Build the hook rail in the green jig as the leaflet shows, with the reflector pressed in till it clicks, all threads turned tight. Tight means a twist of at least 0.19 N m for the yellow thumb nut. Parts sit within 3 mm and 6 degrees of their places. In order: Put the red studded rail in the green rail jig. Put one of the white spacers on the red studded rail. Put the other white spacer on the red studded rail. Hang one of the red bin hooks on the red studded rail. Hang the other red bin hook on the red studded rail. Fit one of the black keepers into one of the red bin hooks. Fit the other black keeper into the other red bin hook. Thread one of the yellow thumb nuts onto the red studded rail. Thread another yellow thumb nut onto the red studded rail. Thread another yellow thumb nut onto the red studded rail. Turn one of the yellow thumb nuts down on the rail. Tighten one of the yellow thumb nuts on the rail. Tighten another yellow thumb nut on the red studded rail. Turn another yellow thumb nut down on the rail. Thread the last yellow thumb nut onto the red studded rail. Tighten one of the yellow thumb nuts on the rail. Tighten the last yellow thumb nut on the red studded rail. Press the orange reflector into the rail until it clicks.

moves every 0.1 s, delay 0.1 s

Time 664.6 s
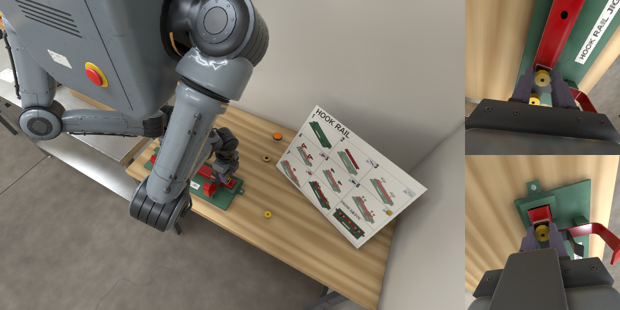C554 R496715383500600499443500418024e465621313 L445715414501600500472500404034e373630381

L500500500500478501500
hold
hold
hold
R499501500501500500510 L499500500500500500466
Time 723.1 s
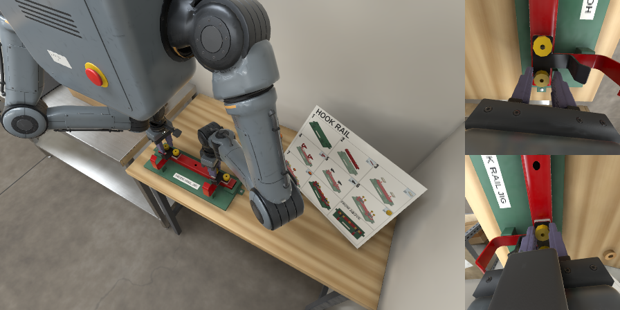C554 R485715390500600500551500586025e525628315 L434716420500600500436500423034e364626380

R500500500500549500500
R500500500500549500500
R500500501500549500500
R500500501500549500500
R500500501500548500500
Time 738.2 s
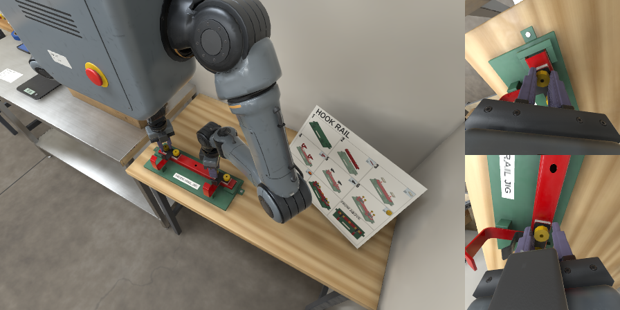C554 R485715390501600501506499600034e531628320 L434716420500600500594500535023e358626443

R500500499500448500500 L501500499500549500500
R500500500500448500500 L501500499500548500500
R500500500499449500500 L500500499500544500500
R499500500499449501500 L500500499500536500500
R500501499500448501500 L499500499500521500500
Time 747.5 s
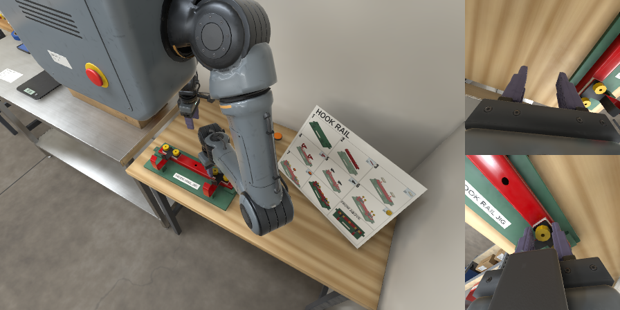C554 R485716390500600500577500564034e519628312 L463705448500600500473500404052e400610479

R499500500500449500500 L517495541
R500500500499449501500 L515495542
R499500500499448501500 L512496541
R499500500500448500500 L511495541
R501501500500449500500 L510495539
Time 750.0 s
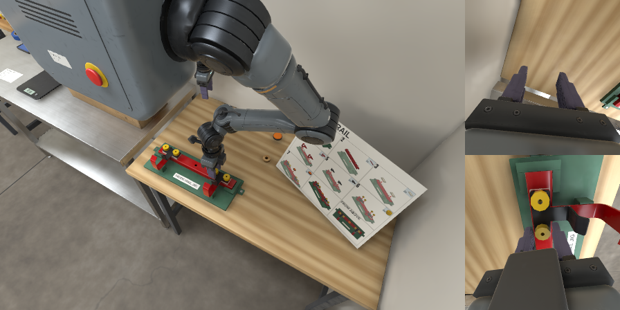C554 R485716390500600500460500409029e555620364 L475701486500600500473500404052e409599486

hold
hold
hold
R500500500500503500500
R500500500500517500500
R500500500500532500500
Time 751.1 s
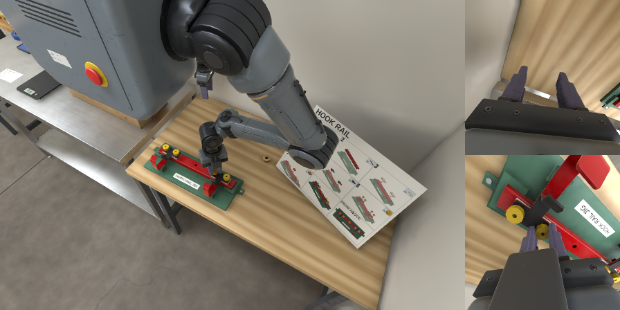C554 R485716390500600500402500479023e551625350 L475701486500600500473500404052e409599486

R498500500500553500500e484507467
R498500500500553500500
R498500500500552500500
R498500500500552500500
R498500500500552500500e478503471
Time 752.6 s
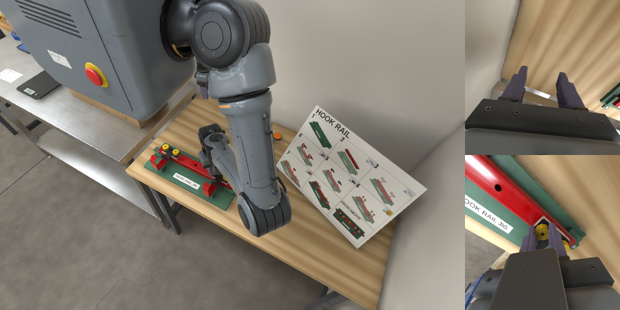C554 R485716389500600500595500530023e518628312 L475701486500600500473500404052e409599486

R499500502500553500500
R499500502500553500500e465501496
R499500502500552500500
R499500501500552500500
R499500501500553500500
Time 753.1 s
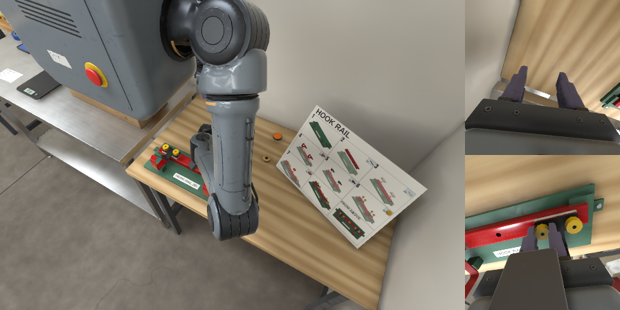C554 R485716389500600500577500436023e502629309 L475701486500600500473500404052e409599486

R500500501501553500500
R500500501500552500500
R500500501500551500500
R500500501500547500500
R500500500500539500500e463491511
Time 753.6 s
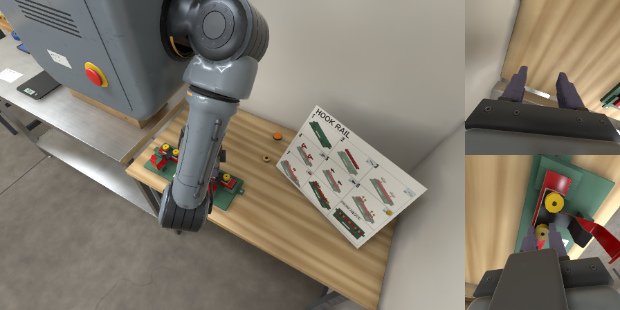C554 R485716390500600500487500401023e477626312 L475701486500600500473500404052e409599486

R500500500500522500500
R500500500500507500500
hold
hold
R500500499500500500511
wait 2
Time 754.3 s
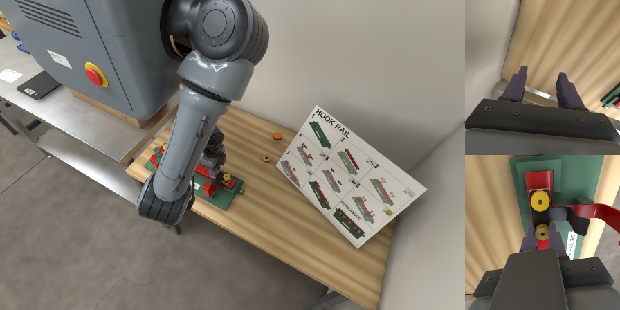C554 R485716390500600500460500409023e466624316 L475701486500600500473500404052e409599486

hold
R500500501500497500500
R500500501500483500500
R500500501501467500500
R500500500501455500500
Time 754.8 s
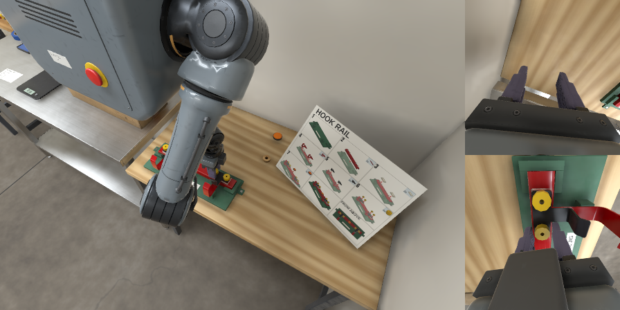C554 R485716390500600499470499405034e469624315 L475701486500600500473500404052e409599486

R499500500500449500500
R500500501500448500500
R501500500500448500500
R500500500500447501500
R500500500500448501500
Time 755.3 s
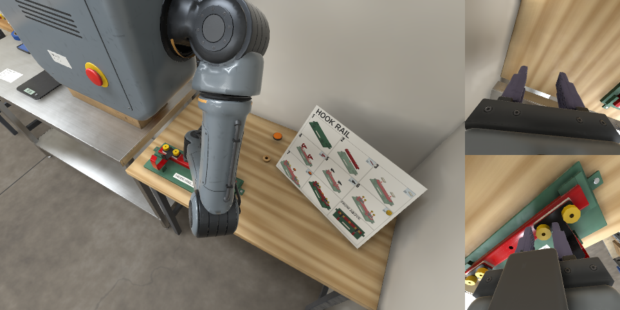C554 R485716390501600500561500420034e494628309 L475701486500600500473500404052e409599486

R499499501500448501500
R499499501500448500500
R500500500500448500500
R500500500500448501500
R499500500500448501500
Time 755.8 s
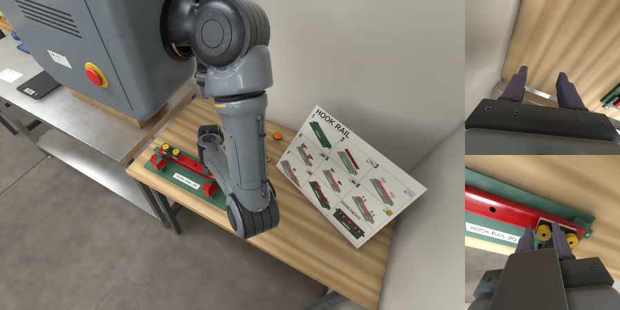C554 R485716390501600500599499511034e514629311 L475701486500600500473500404052e409599486

R500500500500448500500
R500500501500448500500
R500500501500448501500
R499500500499448501500
R500500499499448500500
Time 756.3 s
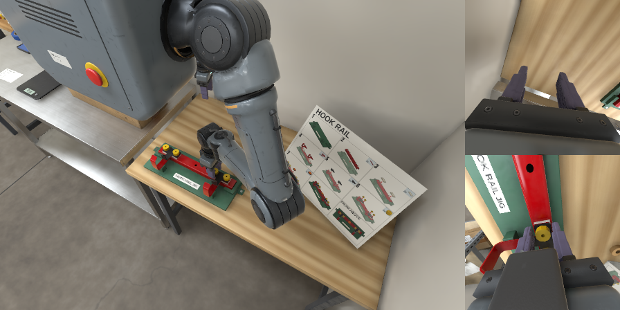C554 R485716390500600500543499590034e527628316 L475701486500600500473500404052e409599486

R500500500500448500500
R500500500500447501500
R500500500500448501500
R500500500500449500500
R500501500499453500500
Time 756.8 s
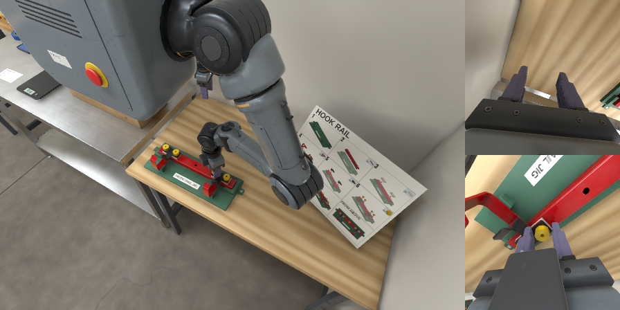C554 R485716390500600500445500583034e539628328 L475701486500600500473500404052e409599486

R499501500499461500500
R499500500500478500500
hold
hold
hold
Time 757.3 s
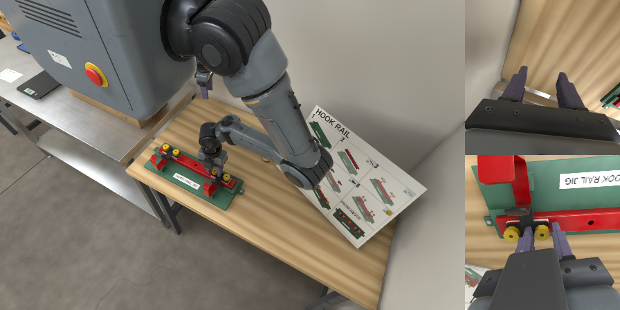C554 R485716390500600500408500540034e545627338 L475701486500600500473500404052e409599486

hold
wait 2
R501500501
hold
R500500500
hold
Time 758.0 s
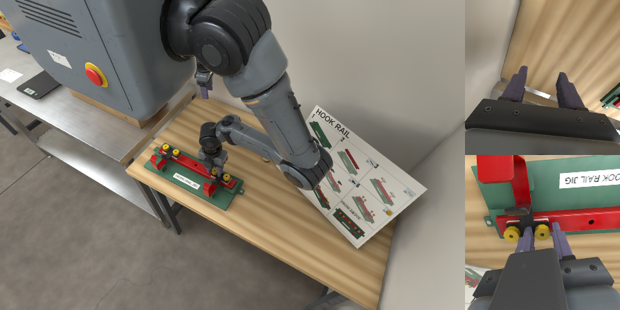C554 R485716390500600500409500540034e545627338 L475701486500600500473500404052e409599486

hold
R500500500500500500466
hold
hold
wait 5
R500500500500508501500
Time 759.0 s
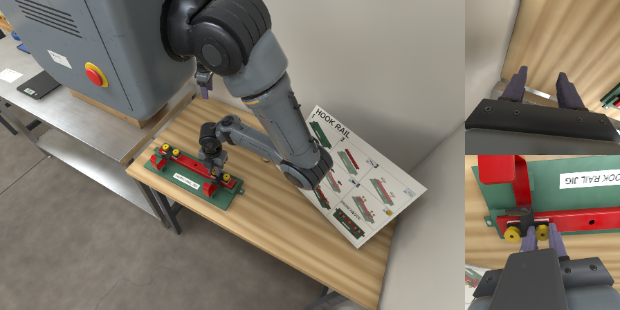C554 R485716390500600500409500540023e545627338 L475701486500600500473500404052e409599486

R499500500500524501500
R499500500500538501500
R499500501500546501500
R499500501500550501500
R499500501500551500500
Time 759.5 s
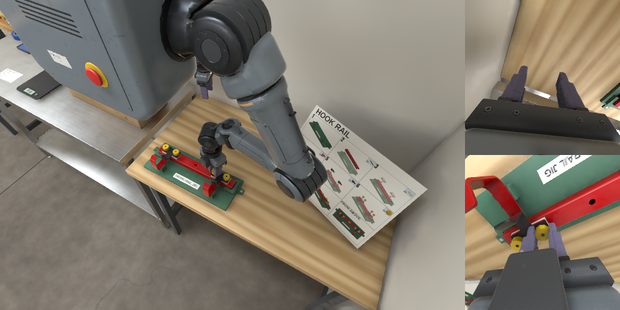C554 R485716390500600500441500581023e539628330 L475701486500600500473500404052e409599486

R499500500500550500500
R499500500500551500500e477499476
R499500501500551500500
R499500501501551500500
R499500501501548500500
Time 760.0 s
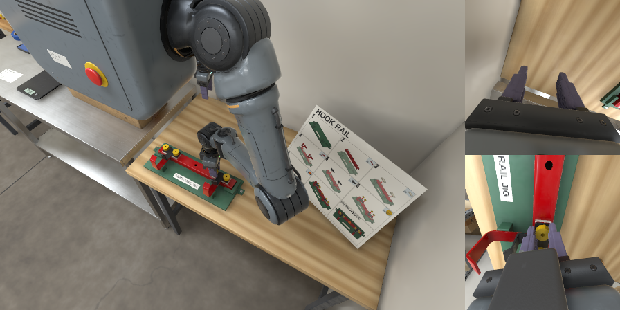C554 R485716390500600499535500594023e527628317 L475701486500600500473500404052e409599486

R499500501500543500500
R499500501500530500500
R500500501501513500500
hold
hold
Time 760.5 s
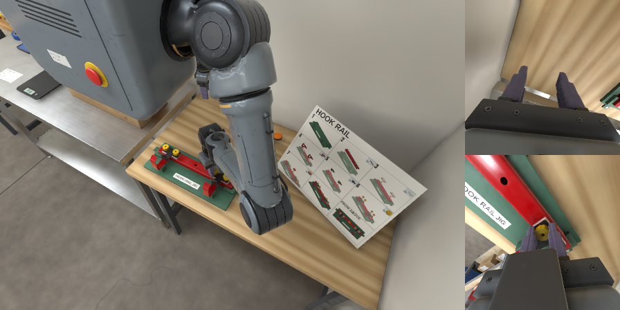C554 R485716390500600499584500554023e519628313 L475701486500600500473500404052e409599486

R499500501500513500500
R499500501500526500500
R500500501501530500500
R500500501501531500500
R500500501500528500500
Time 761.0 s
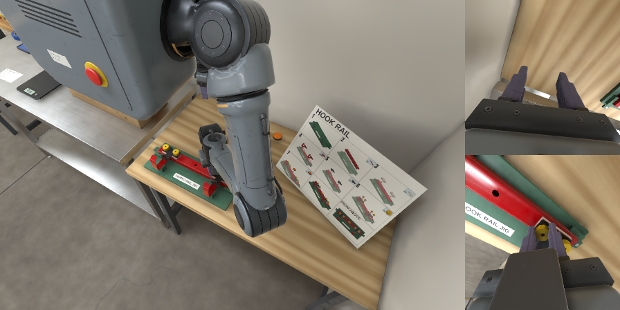C554 R485716390500600500597500526023e515628311 L475701486500600500473500404052e409599486

R500500501500523500500
R500500501500517500500
R500500501500512500500
R500500500500507500500
hold
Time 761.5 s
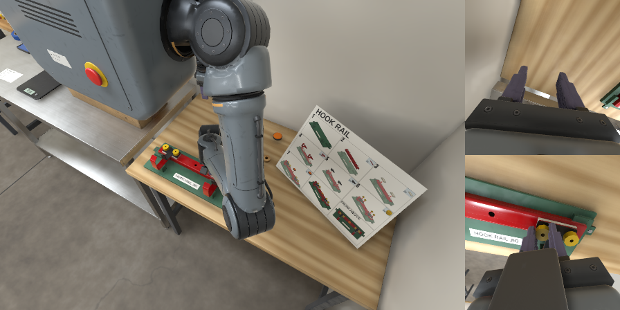C554 R485716390500600499599500490023e510628310 L475701486500600500473500404052e409599486

hold
R500500500500502500521
hold
R500500501500501500500
hold
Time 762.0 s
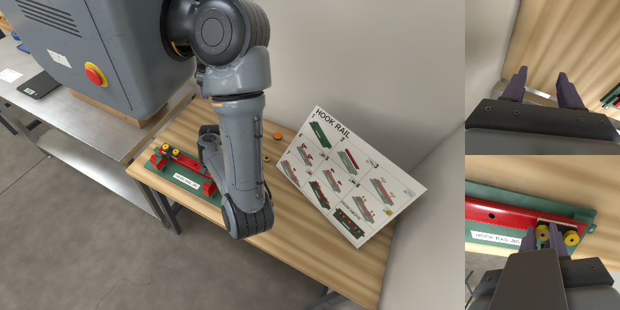C554 R485716390500600500599500487033e509628310 L475701486500600500473500404052e409599486

hold
R500500499
hold
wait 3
R500495500
R501486501
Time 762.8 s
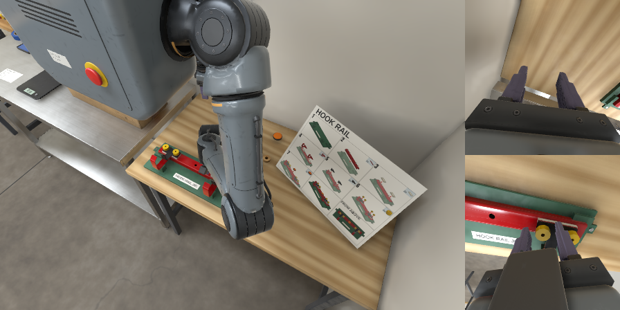C554 R485716390500600499599500487044e509628310 L475701486500600500473500404052e409599486

R509482508500502500500
R523484519500504500500
R533489528500505500500
R538495531500506500500
R540498531500507500500
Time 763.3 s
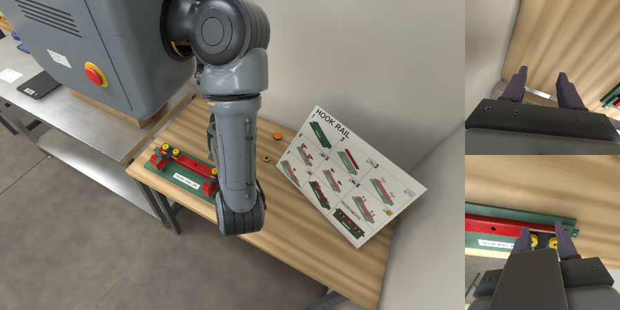C554 R496708399500600500598500481044e505629311 L475701486500600500473500404052e409599486

R541499532500507500500
R541500533500507499500
R541500533500507499500
R542500532500507499500
R541500532500507500500
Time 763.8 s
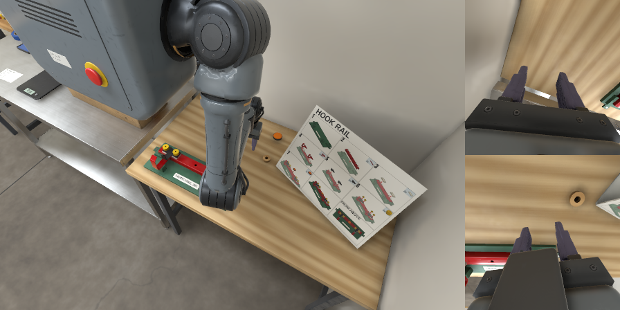C554 R520708416500600500594500467044e496636329 L475701486500600500473500404052e409599486

R541500533500507500500
R540500533501507499500
R540501532501507499500
R539505530500507500500
R535511528500506500500
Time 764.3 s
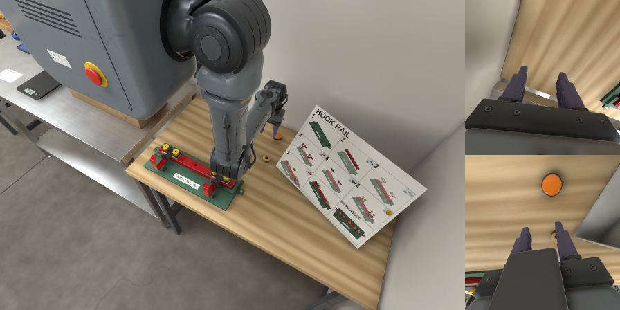C554 R543709434500600500589500455044e501640352 L475701486500600500473500404052e409599486

R528518522500505499500
R518519513500503499500
R508515506
R502509502
R500504500
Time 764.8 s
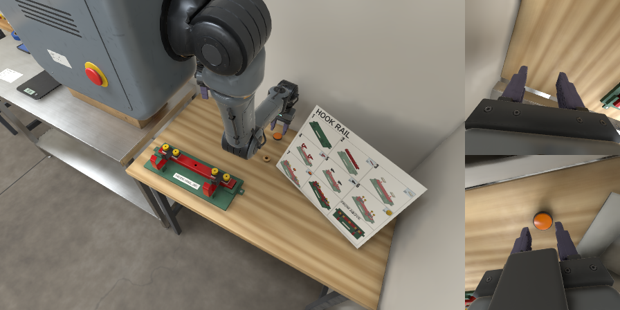C554 R553717443500600499586500449044e509638367 L475701486500600500473500404052e409599486

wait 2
R500500499500500500512
hold
R500500500
hold
R500501500
